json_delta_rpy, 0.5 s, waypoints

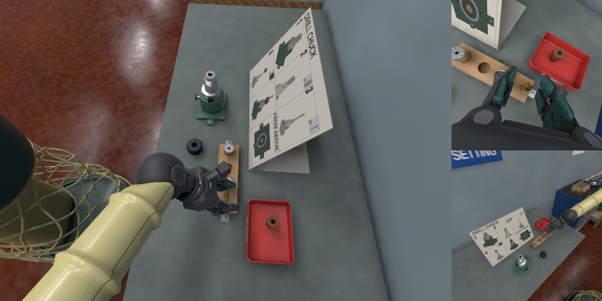R 760 -206 95, 51 0 -86, 1 -100 0, 47. Camera 729 -356 668, 8 44 -89, 99 -15 1

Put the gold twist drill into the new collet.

{"arm": {"position": {"x": 0.2, "y": 0.9, "z": -0.1}, "grip": 0.08}}
